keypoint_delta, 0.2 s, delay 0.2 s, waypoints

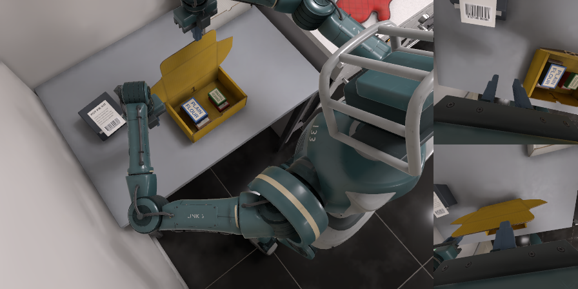R -51 814 629, 0 100 0, 79 0 61, 0. L -199 972 411, 0 100 0, 78 0 62, 32. Base. Camera 1121, 1 94 34, 100 -1 0

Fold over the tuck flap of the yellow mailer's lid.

R525507466502501500502500500 L501500501498500499498499499 B499500500
